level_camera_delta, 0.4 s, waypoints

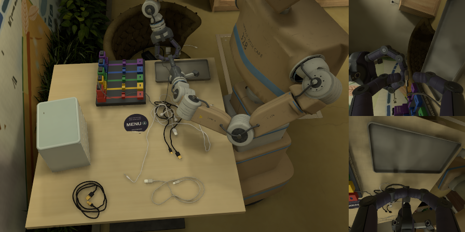R -1 1017 1000, 34 87 -36, 93 -25 26, 0, tips 0 -7 131, 0 8 132. L 2 1012 985, -20 22 95, 26 95 -17, 19, tips 0 18 130, 0 -18 131. Base. Camera 1124, 1 82 57, 100 -1 0

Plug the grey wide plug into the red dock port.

R500500500500500500501t500523478i500465465 L500500500500500500487t500494500i500508500 B500500500
